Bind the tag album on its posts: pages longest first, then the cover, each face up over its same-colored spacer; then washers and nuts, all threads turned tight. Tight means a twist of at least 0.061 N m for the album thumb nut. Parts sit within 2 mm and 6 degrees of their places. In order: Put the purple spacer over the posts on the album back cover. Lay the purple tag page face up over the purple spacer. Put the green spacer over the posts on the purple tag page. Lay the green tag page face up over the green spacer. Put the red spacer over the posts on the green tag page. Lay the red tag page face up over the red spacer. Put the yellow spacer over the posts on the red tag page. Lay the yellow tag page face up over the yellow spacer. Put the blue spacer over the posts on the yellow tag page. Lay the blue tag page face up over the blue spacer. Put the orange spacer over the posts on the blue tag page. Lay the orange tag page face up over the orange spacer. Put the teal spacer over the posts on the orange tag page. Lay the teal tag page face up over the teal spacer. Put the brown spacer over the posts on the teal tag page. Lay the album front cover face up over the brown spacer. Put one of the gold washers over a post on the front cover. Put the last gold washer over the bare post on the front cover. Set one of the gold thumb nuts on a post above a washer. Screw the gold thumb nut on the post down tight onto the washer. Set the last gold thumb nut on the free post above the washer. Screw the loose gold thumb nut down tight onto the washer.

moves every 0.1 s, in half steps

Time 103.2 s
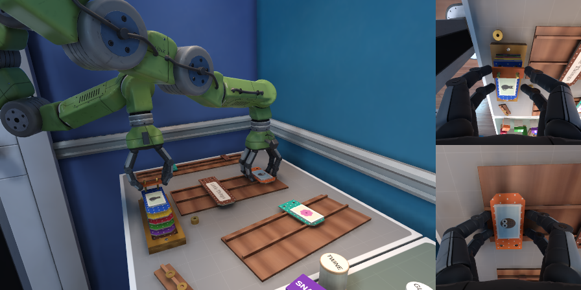C519 R531595446500600500408500461060t518462647i518538646m482538646r482462647e483509389 L453579407508598481593500538053t518534647i518465647m482468646r482532646e373534421

Rt500501500i500498500m500498500r500502500 L499522497
Rt500502500i500496500m500496500r500504500 L498518499
Rt500503500i500496500m500496500 L498510499
hold
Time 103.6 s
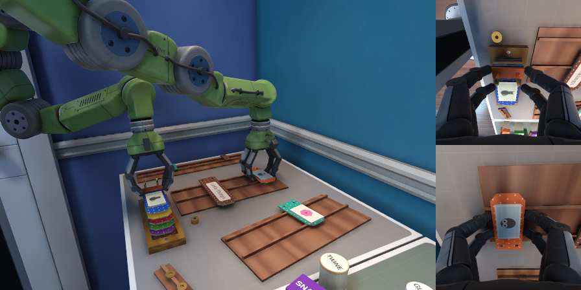C519 R531595446500600500408500461053t518465647i518535647m482534646r482465647e483509389 L453583407508598481593500538053t518534647i518465647m482468646r482532646e372535421

Rr500504499
Ri500496499
hold
Rm500496499
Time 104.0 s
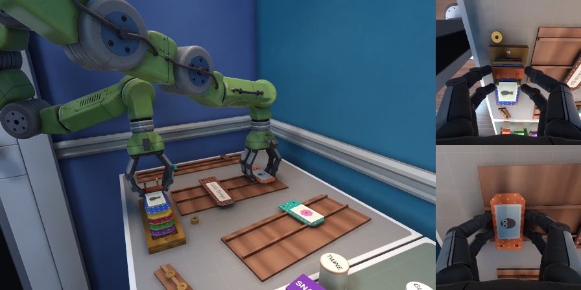C519 R531595446500600500408500461053t518466647i518534646m482534647r482466646e483509389 L453583407508598481593500538053t518534647i518465647m482468646r482532646e372535421

Li500502500
R497492497 Lt500499500i500501500
R497486497 Lt500501500i500499500
R497476497 Lt500502500i500498500m500498500r500502500
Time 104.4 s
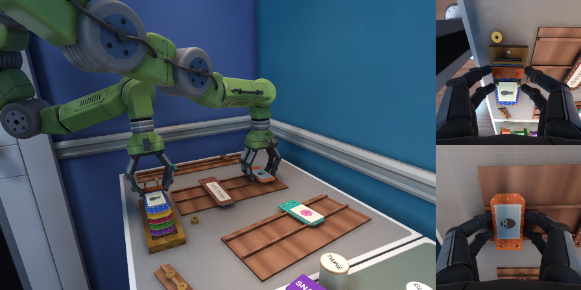C519 R531593446500600500408500461053t518466647i518534646m482534646r482466646e483510389 L453583407508598481593500538054t518534647i518464647m482468646r482532646e372535421

R494468495 Lt500503500i500498500m500497500r500503500
R478468486 Lt500503500i500497500m500496500r500504500
R460472473 Lt500504500i500496500m500494500r500506500
R442476458 Li500498500
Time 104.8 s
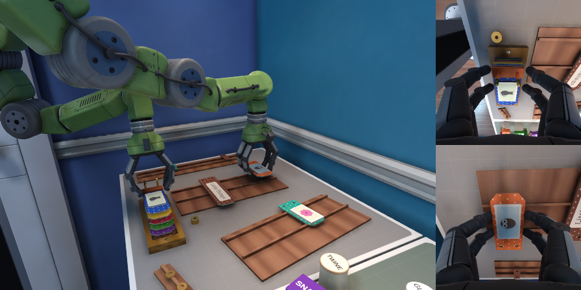C519 R527588443500600500408500461053t518466647i518534646m482534646r482466646e478516384 L453583407508598481593500538061t518538647i518461647m482464646r482536646e372535421

R434476452 L497498497500500500500m500496501r500504501
R428480451 L499490497
R429482454 L498480499
R429482452 L500462504
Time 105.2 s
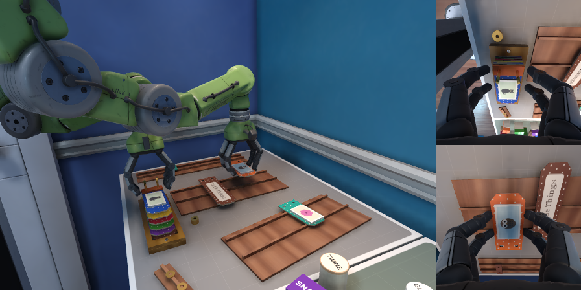C519 R511583433501600500408501461053t518466647i518534646m482534646r482466646e463527370 L453580407508598481593500538063t518540647i518460647m482460647r482540647e373534421

R431482453499502502500 L499448511500498500500
R429482452 L497450525502486505500
R429482452 L496464542506474511500
R429482452 L495488559508458517500
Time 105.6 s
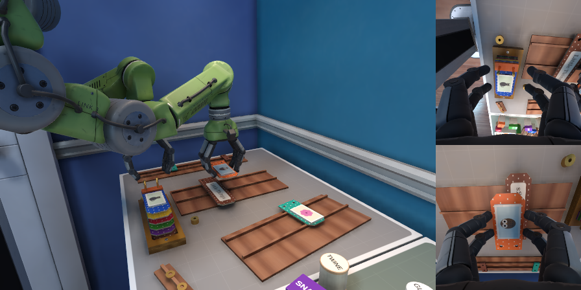C519 R499579424501600501407501462053t518466647i518534646m482534646r482466646e455530362 L453572412506598483589502546063t518540647i518460647m482460647r482540647e375531420

R430482455 L493506567511446520500
R430482455 L494516576512440523500
R429482452 L495520583511440525500
R429484452 L498520587512440523500
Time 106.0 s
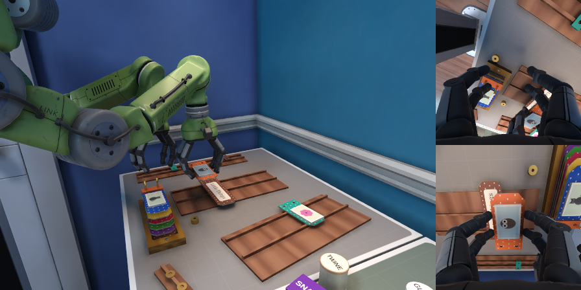C519 R485575415500600501407501462053t518466647i518534646m482534646r482466646e446532351 L452574428496599489563511577063t518540647i518460647m482460647r482540647e381529419

R429484452 L498522587512438523500
R429482452e479500468 L498522587513438524500e551486514
R431482453e484508477 L499520588513440524500e554476520
R432484456 L500520586512440523500e558478527
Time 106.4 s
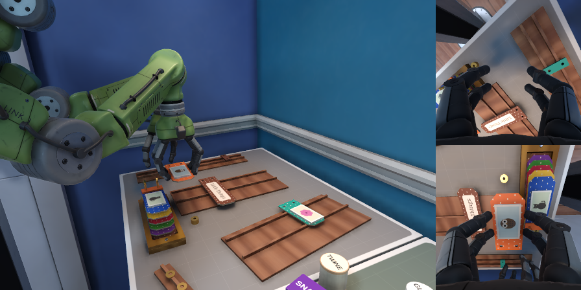C519 R471571406500600500407500462053t518466647i518534646m482534646r482466646e439533340 L451579446483598492522511597063t518540647i518460647m482460647r482540647e391526421

R434488457e484506468 L502522587512440523500e559484534
R443494461 L502520582512444521500e559486538
R453504468 L503518576511448520500e556488541
R468516479 L503516561510458516500e545488536
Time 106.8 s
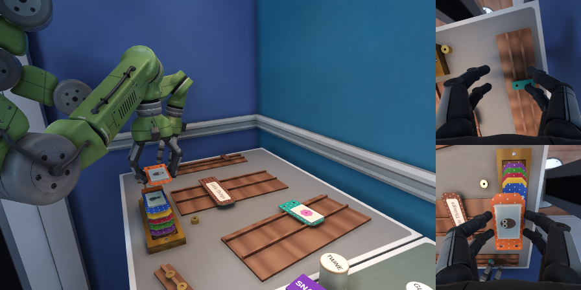C519 R459570398500600501407501462053t518466647i518534646m482534646r482466646e435536330 L451583463471595489480505598063t518540647i518460647m482460647r482540647e404523429

R481524489 L503514541508468512500
R492524494 L501514522
R497516497 L499514511502494501500
hold
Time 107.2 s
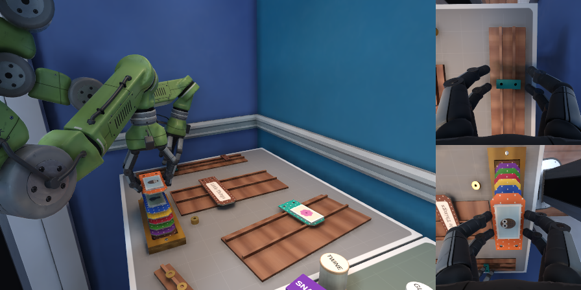C519 R457574397500600500407500462053t518466647i518534646m482534646r482466646e435539328 L452586469468594487466501594063t518540647i518460647m482460647r482540647e408523433

hold
hold
hold
hold
hold
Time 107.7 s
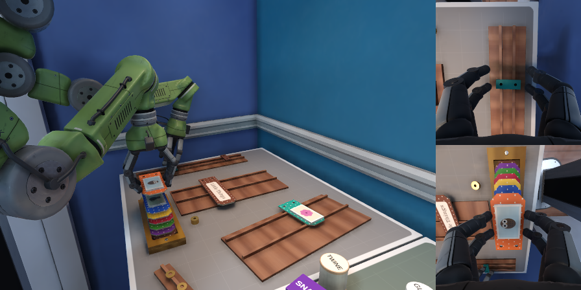C519 R457574397500600500407500462053t518466647i518534646m482534646r482466646e435539329 L452587469468594488466501594063t518540647i518460647m482460647r482540647e408523433

R498500499
hold
R498500499
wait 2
R500508500 L498508499
R498516499e498500495 L498516499502502501500
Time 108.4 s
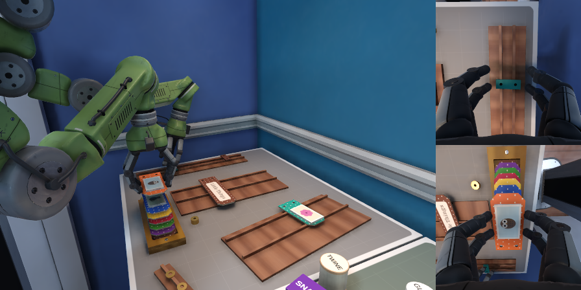C519 R457575397500600500407500462053t518466647i518534646m482534646r482466646e435539329 L452587469468594488466501594063t518540647i518460647m482460647r482540647e408524433

R499520497 L498520499
R499522497 L501520498
R498518499 L501520498
R498512499 L498514499
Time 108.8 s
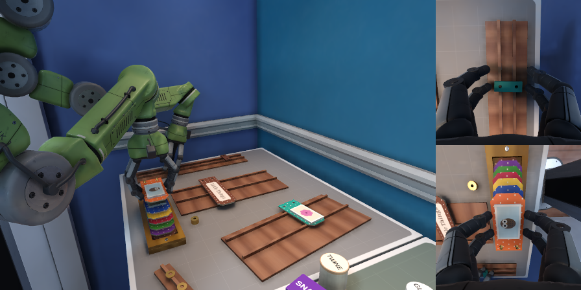C519 R457580397500600500407500462053t518466647i518534646m482534646r482466646e434541328 L452592469467594488466500594063t518540647i518460647m482460647r482540647e409526433

R498506499 L498506499
hold
L499500497
hold
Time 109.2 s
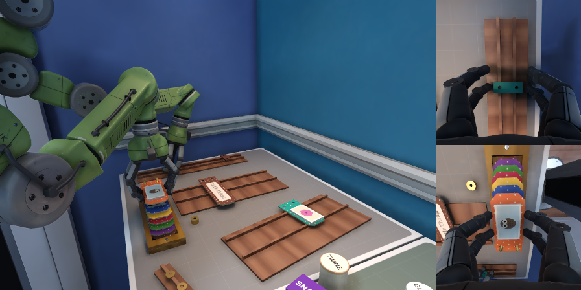C519 R457580397500600500407500462053t518466647i518534646m482534646r482466646e434541327 L452593469467594489466500594063t518540647i518460647m482460647r482540647e408527433

Lt500497500i500503500m500503500r500497500
R499506497498500499500 Lt500495500i500505500m500505500r500495500
R498514499496500498500 Lt500495500i500505500
R498516499 Lt500499500i500501500m500501500r500498500
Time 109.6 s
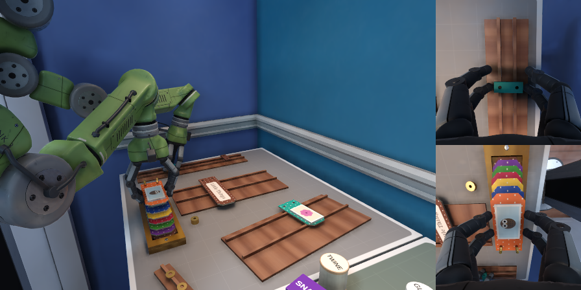C519 R457582397500600498407500462053t518466647i518534646m482534646r482466646e434542328 L452593469467594489466500594054t518535647i518465647m482464647r482536647e408527433

R498514499498500499500 Lt500496499i500505499m500505499r500495499
Lr500495499
hold
L498498499t500501500i500499500m500502500r500499500
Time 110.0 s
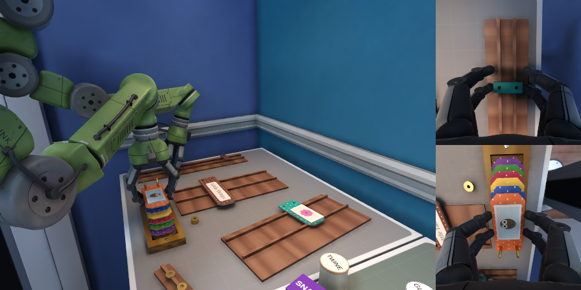C519 R457584397501600498407500462053t518466647i518534646m482534646r482466646e434542328 L452593469467594489466500594049t518532646i518468646m482465646r482534647e408527433

hold
R498500499
Lm500503500r500498500
Ri500498500m500498500r500503500
Rt500501500i500499500m500499500r500501500 L498494499
Rt500499500i500501500m500501500r500499500 L498488499m500503500r500497500
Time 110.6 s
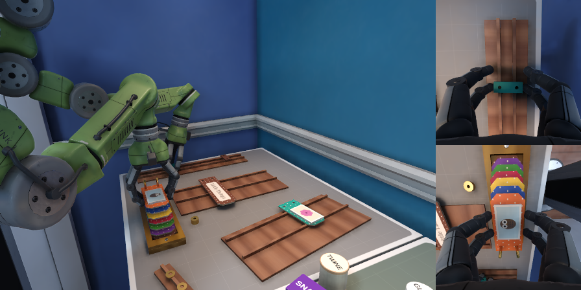C519 R457584397501600498407500462053t518465647i518535646m482534646r482465646e434542328 L452592469467594489466500594051t518533646i518467646m482466647r482535647e408527433

Rt500498500i500501500m500501500r500499500 L499480497
Rt500498500i500502500m500502500r500498500 L500474496
Rt500497500i500503500m500503500r500497500 L499472488500494500500m500504500r500496500
Rt500495500i500504500m500505500r500495500 L498474479500488500500r500496499
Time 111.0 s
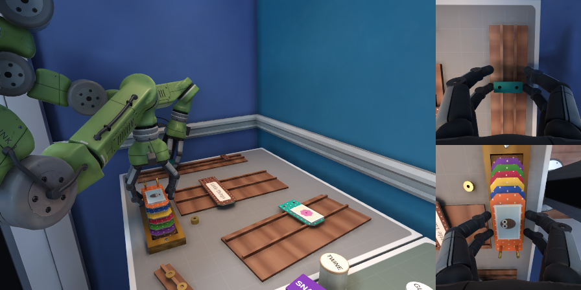C519 R457584397501600498407500462059t518463647i518537646m482537646r482463646e434542328 L452587468468594488464500593051t518533646i518467646m482466647r482535647e408524433

Rt500496500i500504500r500496500 L498478462500474500500e488488488
R498498499 L499480449500462500500r500496499e481488485
R498490499e500498500 L497482439500456500500m500504499e476494480
R501478498e501502503 L497484435500454500500r500496499e472498479
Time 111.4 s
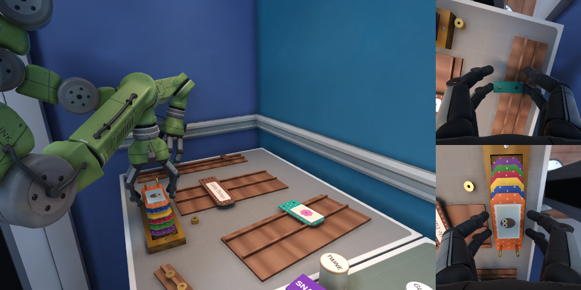C519 R457583397501600498407500462065t518460647i518540646m482540646r482460646e434542328 L452583457472594481441499581051t518533646i518467646m482466647r482534647e404522430

R510460498e502504505 L500484434498454499500m500505499e471498478
R528450497 L499482436498454499500r500495499
R562466495500498500500 L499482436497454501500
R593492490500494500500 L499484436499454502500r500495500e466508478
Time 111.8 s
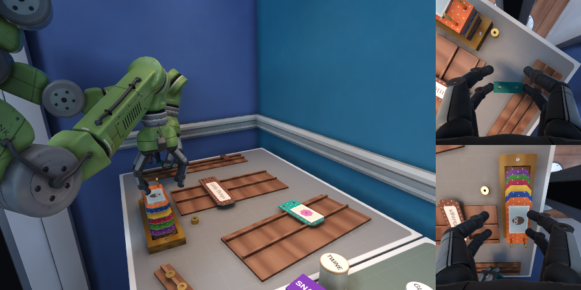C519 R466575396500600498408499461065t518459647i518540646m482540646r482460646e435539331 L452580444480594472418500557051t518533646i518467646m482466647r482534646e397523425

R611508487500494500500 L500484436498454499500m500505499e463508479
R616514487501494498500 L500484436498454499500e461510480
R616516487501494498500e519506522 L500484436498454499500e461518480
R614516486501494498500 L500482436500454500500m500505499r500494499
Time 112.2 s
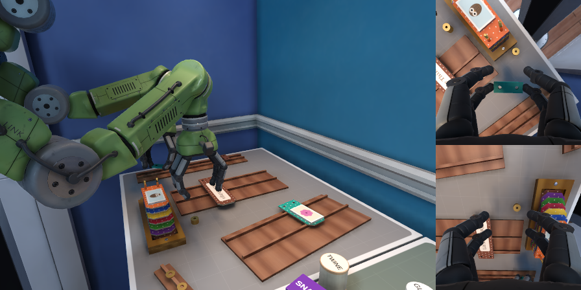C519 R489578394500600499410499457065t518459647i518540646m482540646r482460646e440540338 L453577431491594468404500527051t518533646i518467646m482466647r482534647e389526420

R615514489501494498500 L500482436498454499500
R615514489499494497500 L498484437497454501500
R617514490499494497500 L500484438497454501500
R618516488501494498500 L501484439497454501500m500506499r500494499
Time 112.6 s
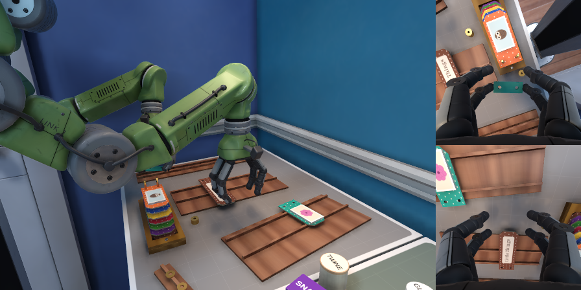C519 R513581392499600498412499453065t518459647i518540646m482540646r482460646e453538346 L453573418502594466400500495051t518533646i518467646m482466647r482534647e381532418

R616516487 L502484444500456500500
R613514488502496496500 L499484449500460500500r500493499
R611514489502494496500 L499488460498466499500
R602514489 L498492471498472499500
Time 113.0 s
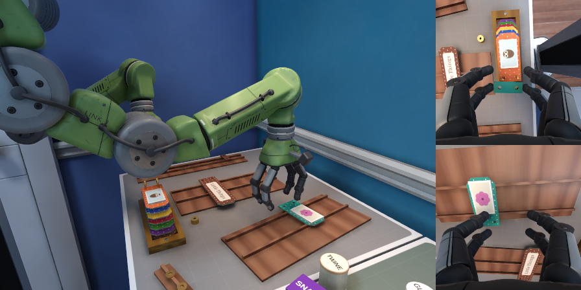C519 R537585389499600499413499450065t518459647i518540646m482540646r482460646e468535352 L454571408511594468405500469051t518533646i518467646m482466647r482534647e375538418

R586512491501496498500 L499502478498482499500
R569510494501496498500 L499508482498490499500
R541512497 L499512488
R518514499 L498510495m500507499
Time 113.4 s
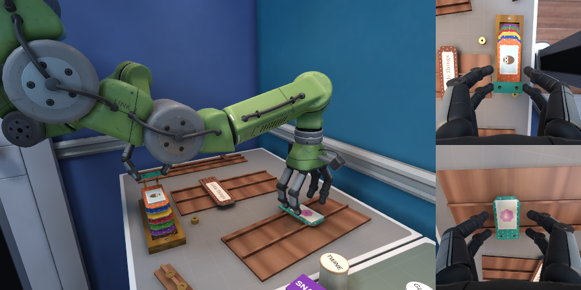C519 R549588388499600499414499448065t518459647i518540646m482540646r482460646e480531355 L454572405513594468407500462051t518533646i518467646m482466647r482534647e373540419

hold
R499502502
Re496470498 Lr500492499
Re496470498
hold
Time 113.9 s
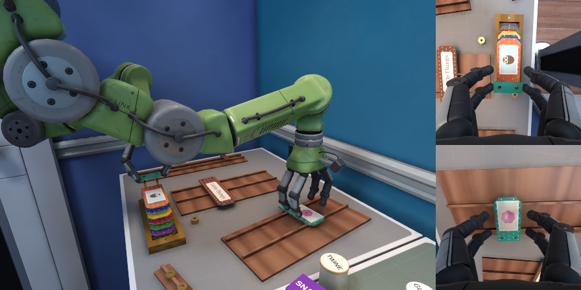C519 R549588388500600499414500448065t518459647i518540646m482540646r482460646e480531355 L454573405513594468407500463051t518533646i518467646m482466647r482534647e373540419

R498498499
Ri500499500m500499500r500501500e498490499 L498500499e498488499
R498506499t500504500i500494500m500494500r500506500 L496506498e496490500
R498514499503500499500t500502499i500499500m500499500r500502500e502496501 L496514498m500508499e496500500
R496522498t500504500i500495500m500495500r500505500e498504499 L496522500e496506500
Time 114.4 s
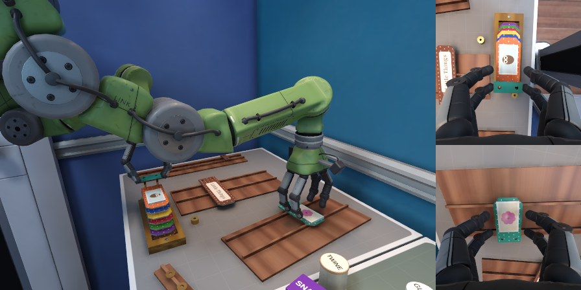C519 R549590388500600500414500448059t518462647i518537646m482537646r482463646e480530355 L454574405513594468407500463051t518533646i518467646m482466647r482534647e372539419

R498520499t500499500i500502500m500502500r500498500e498504499 L500520500e496504500
R498520499t500499500e500502500 L498518499e498504499
R498514499e502504501 L498512499e500502500
Rr500499500e500500500 Le500502500
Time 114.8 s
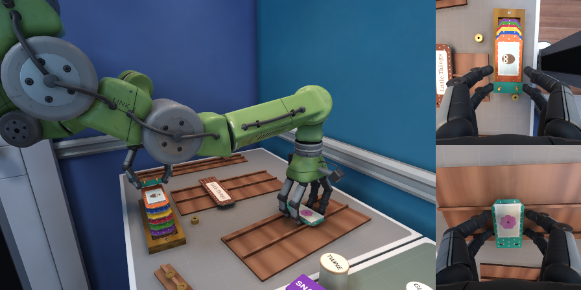C519 R549594388500600500414500448061t518461646i518538646m482538646r482462646e479531354 L454578405513594468407500463051t518533646i518467646m482466647r482534647e371540419

hold
hold
R497500501
Rt500503500i500497500m500497500r500503500 L498500499
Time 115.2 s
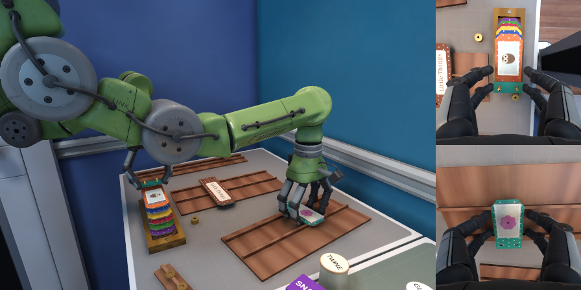C519 R549594388500600501414500448062t518461646i518539646m482539646r482462646e479531354 L454578405513594468407500463051t518533646i518467646m482466647r482534647e371540419

Rt500505500i500495500m500495500r500505500 L498504499
Rt500505500 L498510499m500509499r500492498
Ri500496500m500496500r500504500 L500512500
Ri500496500m500496500r500504500 L500510500
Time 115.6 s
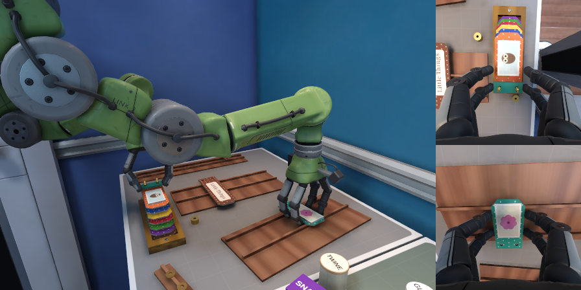C519 R549594388500600501414500448054t518465646i518535646m482535646r482465646e479531354 L454580405513594468407500463051t518533646i518467646m482466647r482534646e371540419

Lr500491499
hold
Rt500502500 L498500499
hold
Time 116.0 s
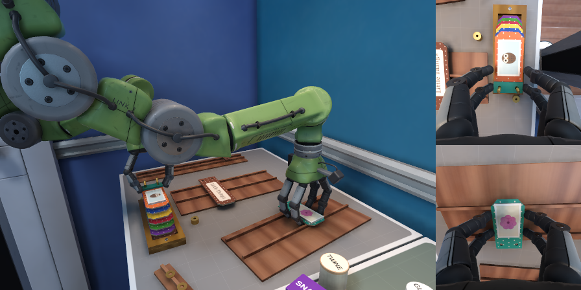C519 R549594388500600501414500448053t518465647i518534647m482534647r482465647e479531354 L454581405513594468407500463051t518533646i518467646m482466647r482534647e371541419

hold
hold
R498496499 Lt500506500i500494500m500502499r500498499
R498490499 Lm500501499r500499499
R498484499 Lm500500499r500500499
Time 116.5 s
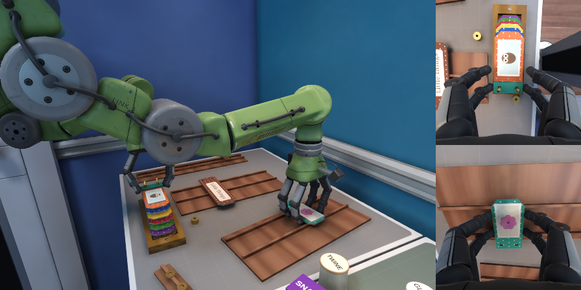C519 R549593388500600501414501448053t518465647i518534647m482534647r482466647e479530354 L454581405513594468407500463060t518538646i518462646m482465646r482535646e371541419

R496480498 Lm500499500r500501500
R492474498 Lm500499500r500502500
R482468501 Lm500498500r500502500
R463474503 Lm500497500r500503500
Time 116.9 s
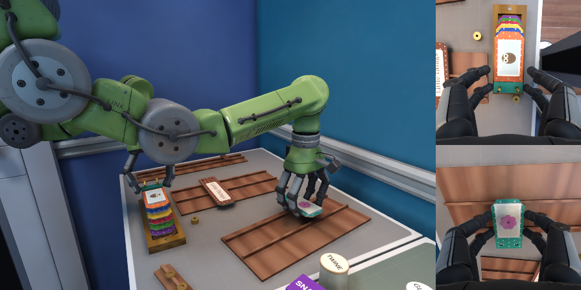C519 R547588388500600501414501448053t518465647i518534647m482534647r482466647e478530354 L454581405513594468407500463062t518539646i518461646m482464646r482536646e371541419

R447482504500502500500 L498498499m500496500r500503500
R438486505499504502500 L498490499
R434486505499504502500 L497478501
R433488507e452520489 L504460511
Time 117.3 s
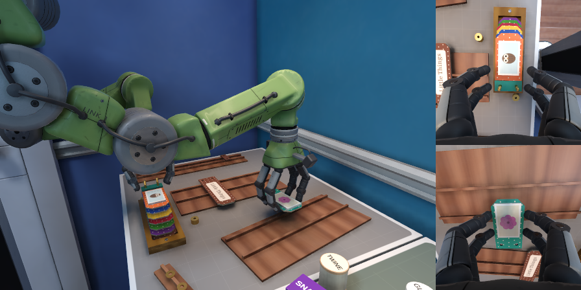C519 R534585389500600501413501450053t518465647i518534647m482534647r482466647e469533352 L454578406513594468407500463062t518539646i518461646m482461646r482539646e371540419

R433488507500504500500e455522488 L510450522500502500500
R433488507 L518464532505512498500
R434490505499504502500 L526486540511526496500
R434488505 L535502553513534495500
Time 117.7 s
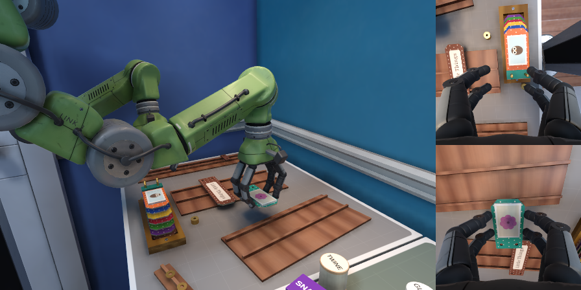C519 R521583391501600500412501452053t518465647i518534647m482534647r482466647e459537349 L458572413511595471403504474062t518539646i518461646m482461646r482539646e378537419

R433486507499504502500 L542508567515536496500
R431488506 L545512574516538494500
R434488505499504502500 L545512574516538494500
R434488505 L545510574516538494500
